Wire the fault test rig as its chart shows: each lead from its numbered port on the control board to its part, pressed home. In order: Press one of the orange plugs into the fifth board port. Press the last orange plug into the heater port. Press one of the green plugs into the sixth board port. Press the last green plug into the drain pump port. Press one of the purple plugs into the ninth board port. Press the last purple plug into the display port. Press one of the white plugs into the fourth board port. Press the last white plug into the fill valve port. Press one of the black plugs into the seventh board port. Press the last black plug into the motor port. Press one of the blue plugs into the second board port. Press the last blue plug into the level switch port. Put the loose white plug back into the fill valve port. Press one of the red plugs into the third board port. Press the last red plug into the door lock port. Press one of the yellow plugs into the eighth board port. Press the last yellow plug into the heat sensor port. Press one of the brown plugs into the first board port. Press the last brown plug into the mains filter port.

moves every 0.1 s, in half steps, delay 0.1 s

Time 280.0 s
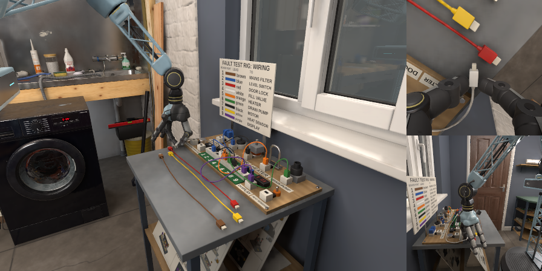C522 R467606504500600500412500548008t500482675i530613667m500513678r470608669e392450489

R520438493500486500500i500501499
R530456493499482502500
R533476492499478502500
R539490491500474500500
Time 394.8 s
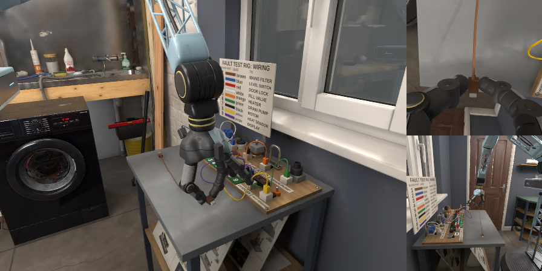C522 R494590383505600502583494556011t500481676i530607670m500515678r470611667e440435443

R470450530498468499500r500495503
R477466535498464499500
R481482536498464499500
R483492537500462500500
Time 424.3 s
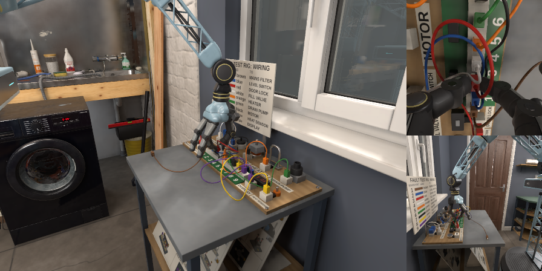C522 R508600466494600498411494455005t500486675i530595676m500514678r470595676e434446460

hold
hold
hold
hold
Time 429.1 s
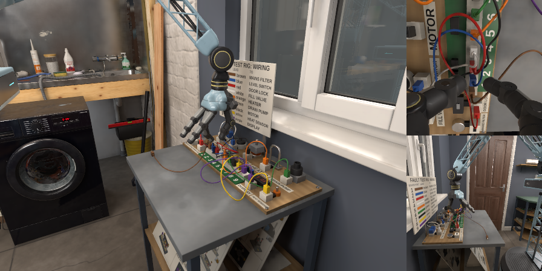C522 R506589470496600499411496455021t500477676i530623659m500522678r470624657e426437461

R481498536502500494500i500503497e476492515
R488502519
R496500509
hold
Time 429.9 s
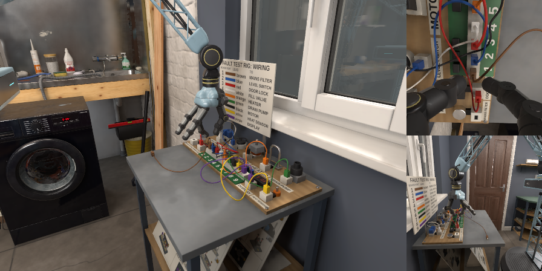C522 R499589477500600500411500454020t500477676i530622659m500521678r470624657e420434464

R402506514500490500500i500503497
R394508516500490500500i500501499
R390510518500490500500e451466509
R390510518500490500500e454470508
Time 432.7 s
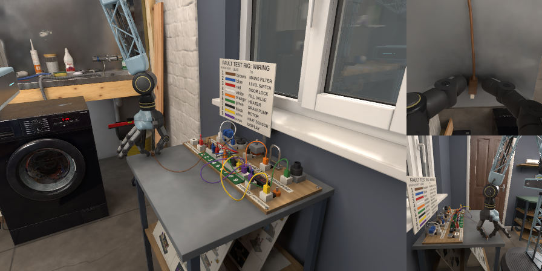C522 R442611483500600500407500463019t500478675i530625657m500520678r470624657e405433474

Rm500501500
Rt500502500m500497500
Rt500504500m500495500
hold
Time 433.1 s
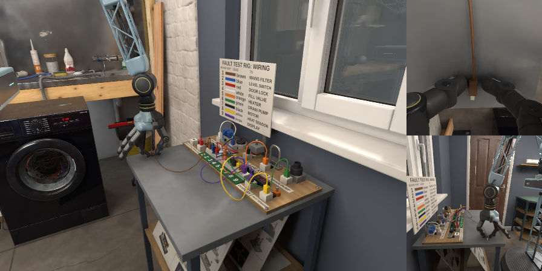C522 R442611483500600500407500463016t500478675i530625657m500518678r470624657e405433474

R498504499m500495500
Rt500504500m500495500
hold
Rt500499500m500499500
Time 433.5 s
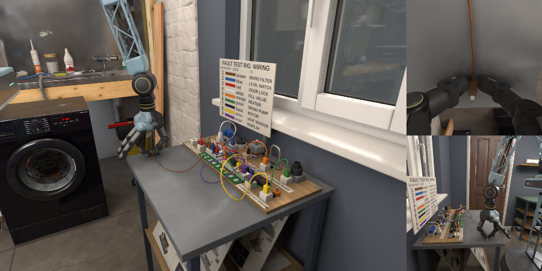C522 R441611483500600500407500463009t500481676i530625657m500514678r470624657e405433474

Rt500502499i500497503m500496498r500497502
Ri500493506m500495498r500493506
Rt500503499m500494498r500493506
Ri500493506m500495498r500493506
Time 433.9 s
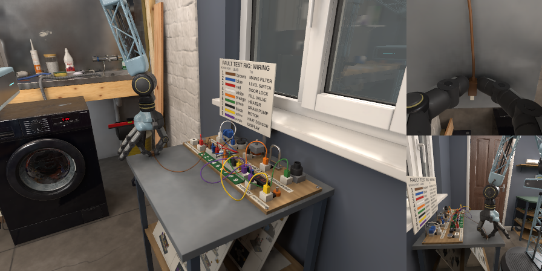C522 R441611483500600500407500463008t500481675i530620661m500513678r470619661e405433474

Ri500492506r500492506
Rr500492506
R500490500i500496503r500493505
R500466500i500496502r500494504e482472491
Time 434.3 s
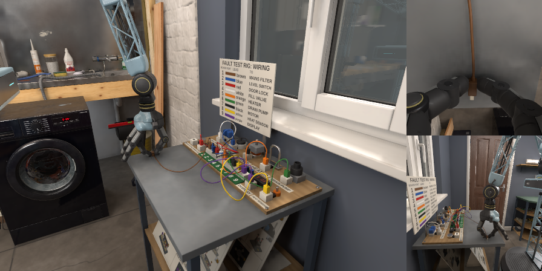C522 R441611483500600500407500463008t500481675i530612667m500513678r470611668e404432474

R503438500500502500500
R506420502500506500500
R520426507502512501500i500495503r500498501
R538450519504522501500
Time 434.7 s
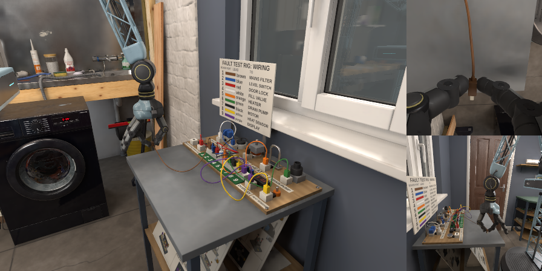C522 R442598483500600501406500465008t500481675i530609668m500513678r470607670e399424471

R558476523506530499500
R565494526507534500500
R566504529507536500500
R567506527507538500500
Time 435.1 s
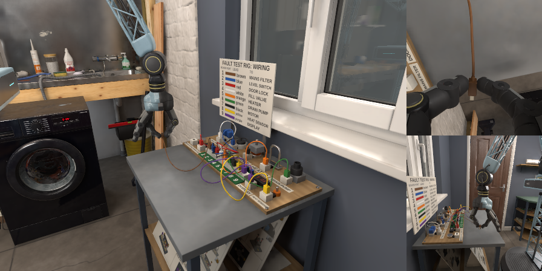C522 R456593489500600506400501490008t500481675i530605671m500513678r470606671e398425471

R567506527508538499500e529526504
R567504527508538499500
R570506527508538499500
R572510531508536499500
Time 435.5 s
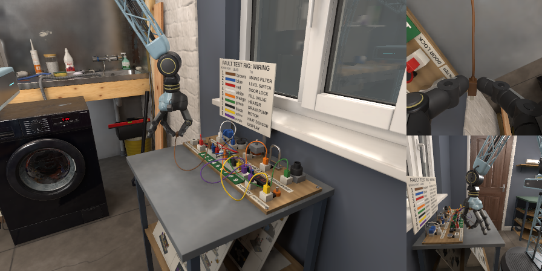C522 R470595495502599510402500519008t500481675i530605671m500513678r470606671e403431474

R567514530508528499500
R558518523506514499500
R538516516
R517508508
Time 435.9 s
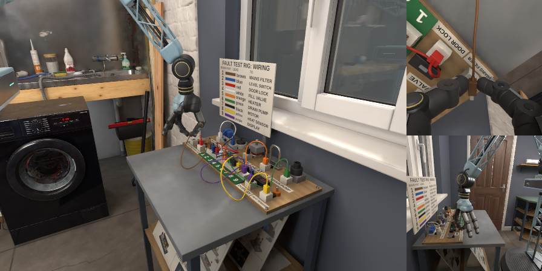C522 R482598500504599513405499531008t500481675i530605671m500513677r470606671e408440476

R503500502501500498500
hold
R500500500
R501508498
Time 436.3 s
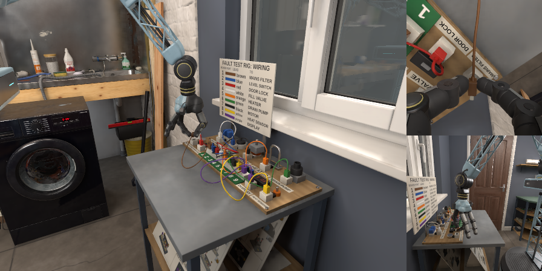C522 R482598500504599513405500531008t500481675i530605671m500513678r470606671e408440476

R501522498
R501532498
R500532500
R500522500
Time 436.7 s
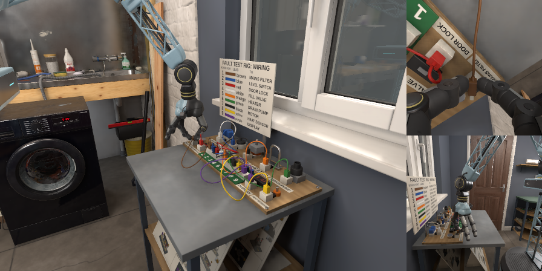C522 R483604500504599513405500531008t500481675i530605671m500512677r470606671e411444477

hold
R500496500500502500500
R500480500497504500500
R497474500494510505500
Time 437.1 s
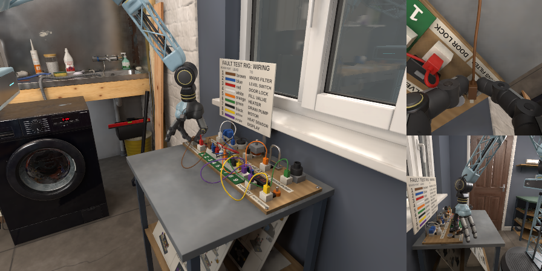C522 R483603500504599513405500533008t500481675i530605671m500512677r470606671e410444477

R493480502488518509500
R493490502483524512500
R492496504481528516500
R492498504481530516500
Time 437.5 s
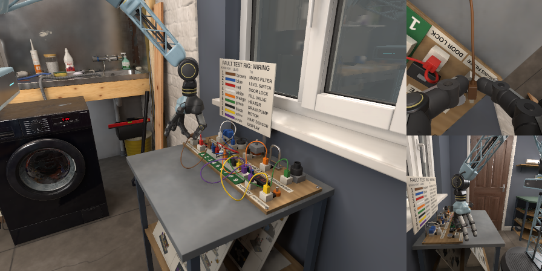C522 R481600501497600502412496548008t500481675i530605671m500512677r470606671e403449484

R492500501481530516500e493546522
R492500501481530516500
R493500502482530517500
R492502501482528517500
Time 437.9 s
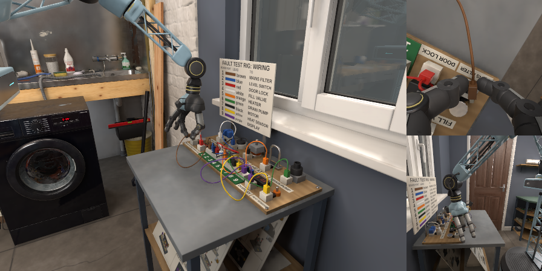C522 R479600501484598491426494566008t500481675i530605671m500512677r470606671e402459488

R493502502480528517500
R493502502480530517500
R492504501482530517500
R493506500482528517500
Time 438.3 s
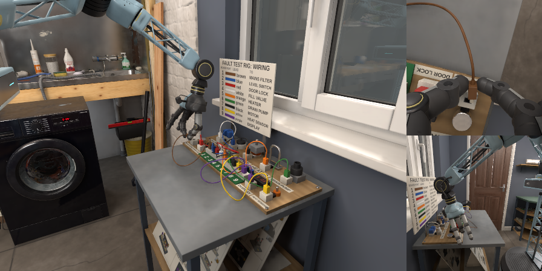C522 R477600501470594482442497581008t500481675i530605671m500512677r470606671e406469489

R494510501481526518500
R497518500483520520500
R500528500488512519500
R502526501
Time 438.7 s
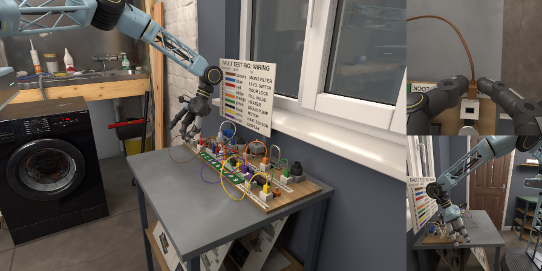C522 R476603501455586477455500589008t500481675i530605671m500512677r470606671e414481486

R504514501500502500500
R505500504506500489500
R505492504510500483500
R503488502514500475500
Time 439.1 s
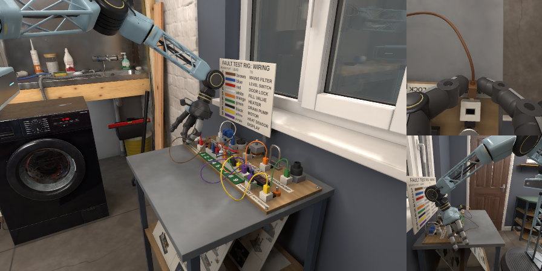C522 R477605502460589480455500589008t500481675i530605671m500512677r470606671e413479487

R503488500514500471500
R502486501516500469500e448432513
R503488500515498469500e448434509
R504488501515498469500e451444509
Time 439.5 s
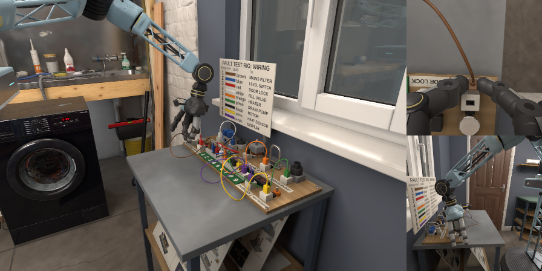C522 R478603502476597489456499590008t500481675i530605671m500512677r470606671e405469490

R503490502514500471500e452452507
R503492502514500471500e458454503
R504494501514500468500e461450499
R503494502513498470500
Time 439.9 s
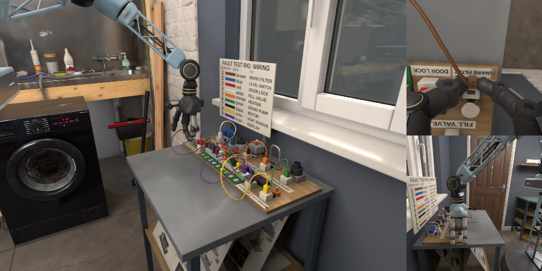C522 R479602503500600501455499590008t500481675i530605671m500512677r470606671e394456490

R503496502511498476500
R503498500506500485500
R501498498503500492500
R500500500
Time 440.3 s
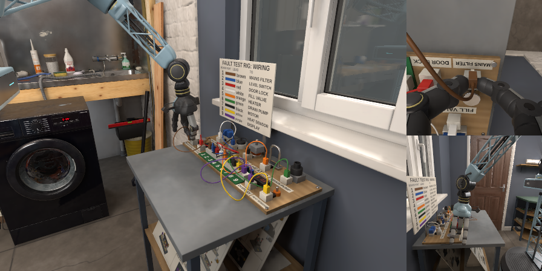C522 R480601503512599506455500589008t500481675i530605671m500512677r470606671e391450489

hold
hold
hold
hold
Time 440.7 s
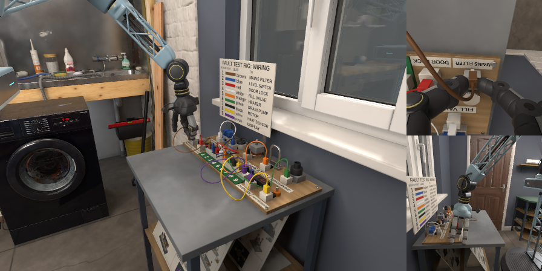C522 R480601503513599506455500589008t500481675i530605671m500512677r470606671e391450489

Rt500505499i500501499m500493498
R500496500t500512496m500483493r500501499
R498474499500498500500t500519492i500499500m500473486r500498501
R498448499500492500500t500520491i500495503m500470484r500495503
R499422502502482501500t500520491i500493504m500469483r500492504
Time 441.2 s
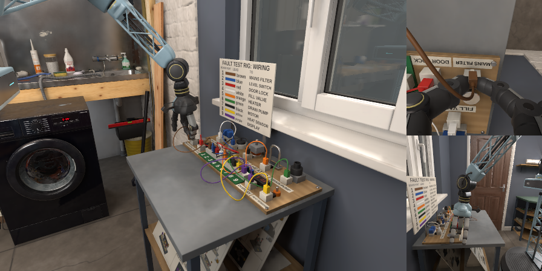C522 R480598503513599506454500589006t500482675i530605671m500512677r470605671e389446488

R499414502500474503500i500493504r500493504
R502426501499466502500i500494503r500494503
R502448501499464502500r500496502
R503466502499462502500
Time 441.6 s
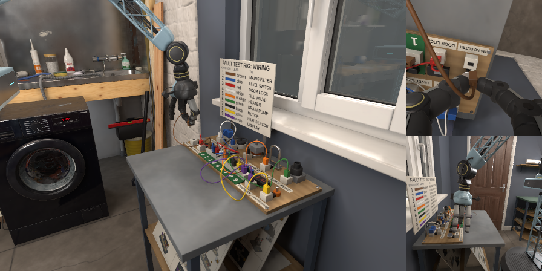C522 R480582504510599509436500577005t500483675i530597675m500511677r470597675e388435483

R504476501500462503500
R503484500500462503500
R503490500500462503500i500498501r500499500
R504492501502462501500
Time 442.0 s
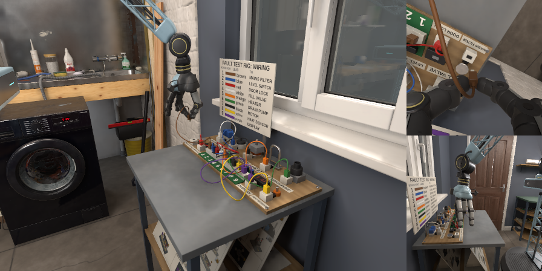C522 R480578504507599511420499559005t500483675i530596676m500511677r470596676e392431479

R503494500502462501500
R504498498500462503500e530490480
R503498500500462503500
R504500501500462503500
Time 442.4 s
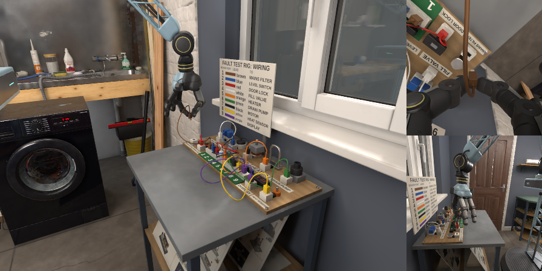C522 R481576504503599513406498534005t500483675i530595676m500511677r470595676e397429475

R504500501502462501500
R506504499502462501500
R506506499502462501500
R504510501500462503500
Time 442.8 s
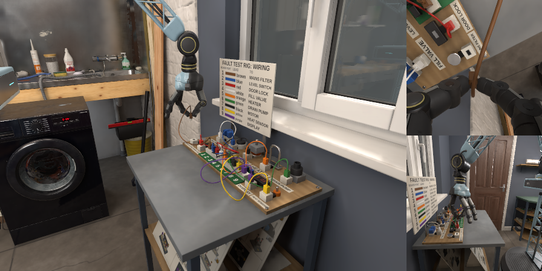C522 R482577504497599513400497503005t500483675i530595676m500511677r470595676e404429472

R504514501499462502500
R504522501500462500500
R504530501502462501500
R506552499500466503500
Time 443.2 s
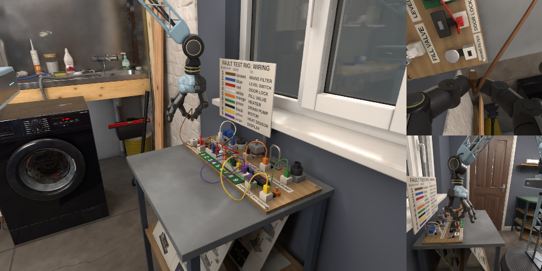C522 R483580504493599512403496475005t500483675i530595676m500511677r470595676e410432471

R506570499502472501500e542546501
R504570501502480501500e538546503
R503554502500486500500e528536503
R500530500e513520502
